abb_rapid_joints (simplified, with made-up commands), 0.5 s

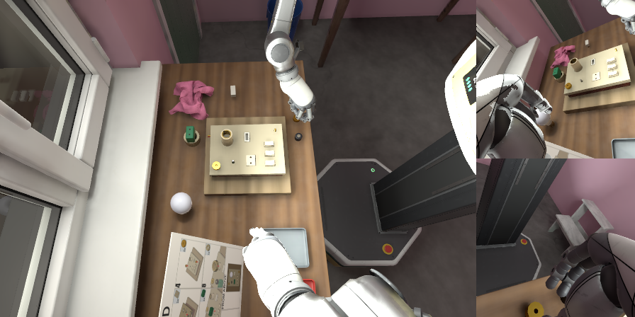R joints 80 57 -130 103 -34 33 56, 399 -203 60, 0 0 -100, -65 76 0, 32, tips 15 27 134, 26 75 135, 7 75 135, -11 43 71. L joints 117 82 -135 130 104 -15 -10, 532 269 288, 0 0 -100, -50 86 0, 74, tips 9 10 133, 16 -112 134, 6 -47 80, -11 -43 71. Torso joints 800. Base. Camera 578 290 871, 2 -37 -93, -100 0 -3
T_ROB_R: MoveAbsJ [79.7,57.1,-130.3,103.2,-33.6,33.5,55.8], v10, fine, tool0;
T_ROB_R: g_MoveTo 31.7;
T_ROB_R: Set_thumb [14.8,27.1,133.6];
T_ROB_R: Set_index [25.9,75.1,135.0];
T_ROB_R: Set_middle [6.7,75.0,135.1];
T_ROB_R: Set_ring [-10.6,43.5,71.4];
T_ROB_L: MoveAbsJ [117.5,81.5,-135.5,129.7,103.8,-15.4,-10.1], v10, fine, tool0;
T_ROB_L: g_MoveTo 73.9;
T_ROB_L: Set_thumb [8.7,10.3,132.9];
T_ROB_L: Set_index [16.4,-112.4,134.2];
T_ROB_L: Set_middle [6.5,-47.3,79.9];
T_ROB_L: Set_ring [-10.6,-43.4,70.9];
Set_torso [799.8];
Set_base [0.0,0.0,0.0];

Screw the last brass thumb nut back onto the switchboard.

T_ROB_R: MoveAbsJ [74.2,54.4,-128.8,98.5,-33.2,32.2,52.7], v100, fine, tool0;
T_ROB_R: g_MoveTo 32.0;
T_ROB_R: Set_index [25.1,75.7,135.0];
T_ROB_R: Set_middle [6.7,75.5,135.1];
T_ROB_R: Set_ring [-10.6,43.3,70.6];
T_ROB_L: Set_thumb [8.8,9.8,133.3];
T_ROB_L: Set_index [16.1,-112.4,134.2];
T_ROB_L: Set_middle [6.3,-46.8,79.9];
T_ROB_L: Set_ring [-10.6,-43.8,70.6];
Set_base [0.0,0.1,0.0];
